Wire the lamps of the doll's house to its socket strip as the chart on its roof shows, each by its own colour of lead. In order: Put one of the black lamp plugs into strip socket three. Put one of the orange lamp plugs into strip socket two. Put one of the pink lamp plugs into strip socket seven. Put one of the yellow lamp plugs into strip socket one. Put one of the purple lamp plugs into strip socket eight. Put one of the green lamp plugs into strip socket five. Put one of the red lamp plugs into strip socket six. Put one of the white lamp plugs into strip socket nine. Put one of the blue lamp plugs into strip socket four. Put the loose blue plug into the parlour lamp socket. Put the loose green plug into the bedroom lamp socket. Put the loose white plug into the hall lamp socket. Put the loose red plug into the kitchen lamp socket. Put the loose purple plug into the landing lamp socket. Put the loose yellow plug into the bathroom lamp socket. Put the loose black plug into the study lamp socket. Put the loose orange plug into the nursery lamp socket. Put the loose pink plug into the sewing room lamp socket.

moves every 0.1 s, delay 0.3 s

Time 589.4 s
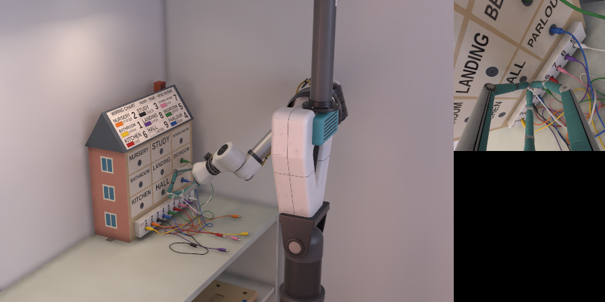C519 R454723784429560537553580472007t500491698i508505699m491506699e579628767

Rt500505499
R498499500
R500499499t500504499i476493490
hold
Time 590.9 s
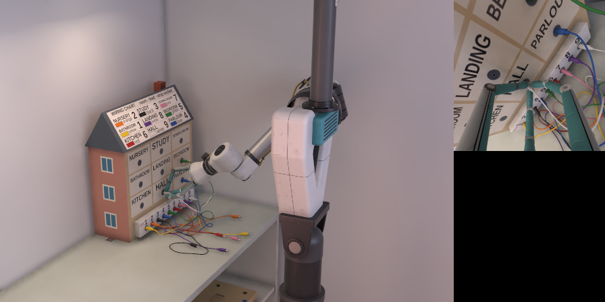C519 R452723785428559538552581473010t500491698i510506699m489507699e577628767

Rt500500499
R500499498
hold
Rt500499502i498497500m501497500
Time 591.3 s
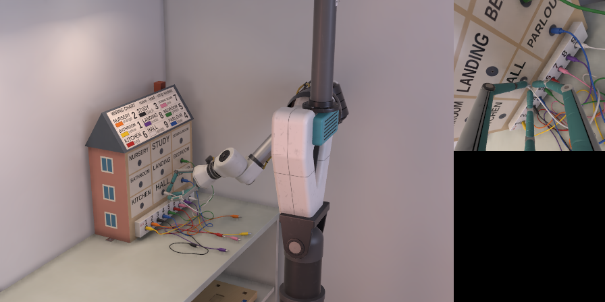C519 R454723784426555540548584474014t500488698i511508700m488509699e579630767

R501499498t500501502i496496500m503496500
Rt500502501
Rt500499500i496497500m504498500
Ri496497500m504498500
R500498499i499500500m504498500
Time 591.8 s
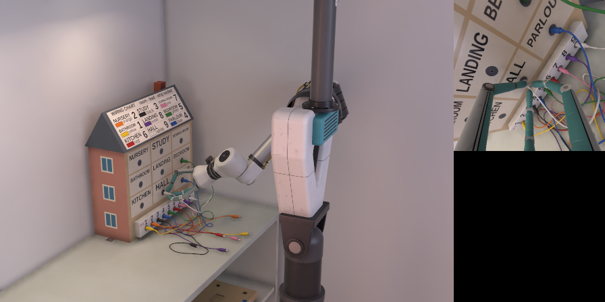C519 R454724784426555540548584474012t500487699i509506700m489507699e579630767

R499497499t500502500i498499499m501499500
R497496500t500508497i490495495m508496496
R496497500t500512496i484491493m514492493
R496497500m515491493
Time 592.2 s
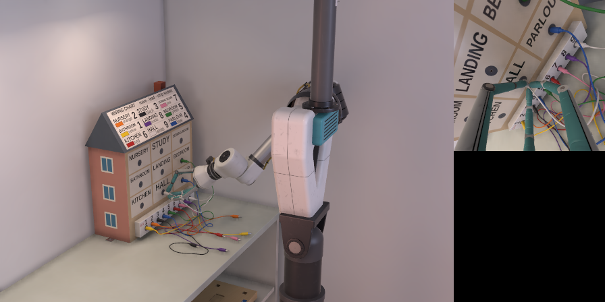C519 R454724784426555540548584474008t500486700i507503700m492504700e579630767

Rt500511496i483490492m516490493
Rt500512496i481488492m518489492
Rt500514495i480487490m520488491
hold
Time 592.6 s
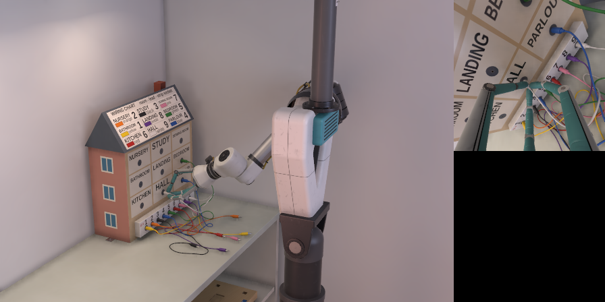C519 R454724784426555540548584474004t500490698i505504699m493505699e579630767

hold
R498498501
R497498502
R496497503
R494497503
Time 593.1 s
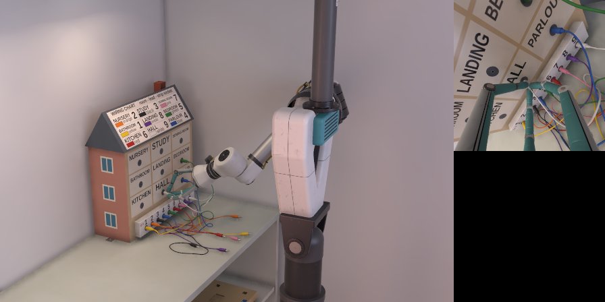C519 R454723784426555540548584474004t500491698i505504699m493505699e578630767

R492496503
R491496503
R491496504
R492497503
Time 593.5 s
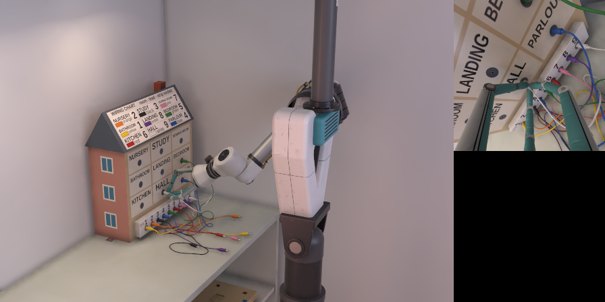C519 R453723784426555539548583473004t500491698i505505699m493505699e578630767

R497498500
R500499498
hold
R500498498
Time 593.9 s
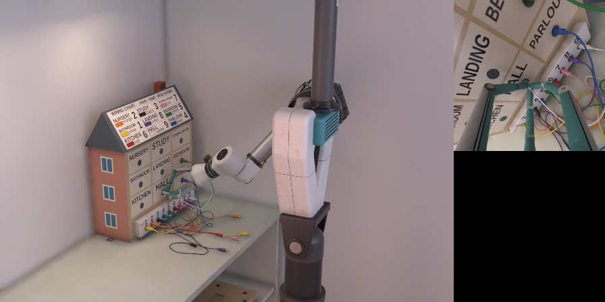C519 R452723785427555539548583473004t500492697i505505699m493506699e577630767

hold
hold
Rm519488491
Rt500508497i487491493m513491493
Rt500499500i499498498m502498498
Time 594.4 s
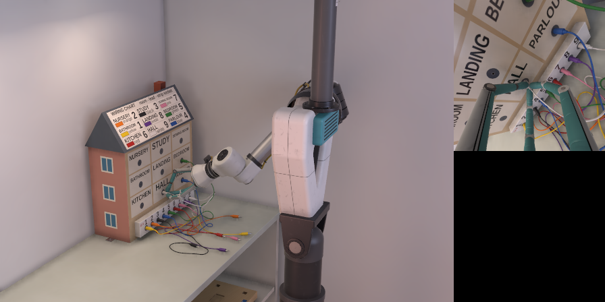C519 R453723785426555540548584474003t500491698i505504699m493505699e578630767

Rt500494501i508503500m494502500
Rt500494502i509504501m493503501
Rt500494502i509504501m493503501
R502498498t500498501i503502501m497502501
R509497494
R517495489i499499500m501500500
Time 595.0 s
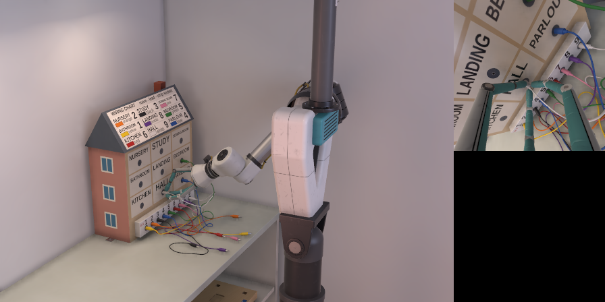C519 R452723785426555540548584474015t500486699i511507699m488507699e578630767

R529493482498501500500
R536493475494504501500
R536493474483512501500
R530495477472520501500
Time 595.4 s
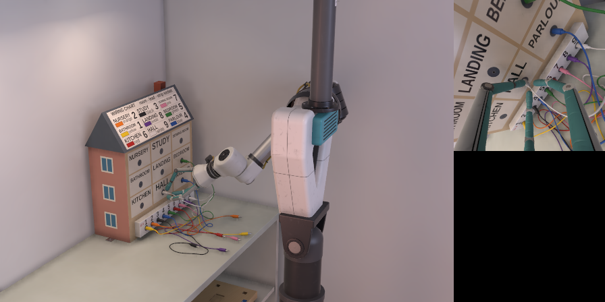C519 R455723783426555540548584474021t500484700i514508700m485509700e580630767

R522496481463527500500
R517498484460531499500e510486500
R514498486461534498500
R513499487462536497500
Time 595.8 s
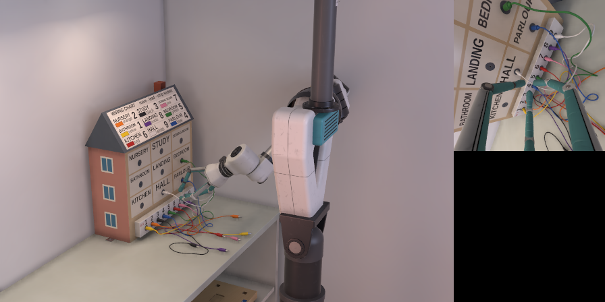C519 R467721775431561538542578454020t500484700i514508700m486508700e590627766

R512500487464538496500
R512501487466540495500
R511502487469542493500
R511503487471543491500
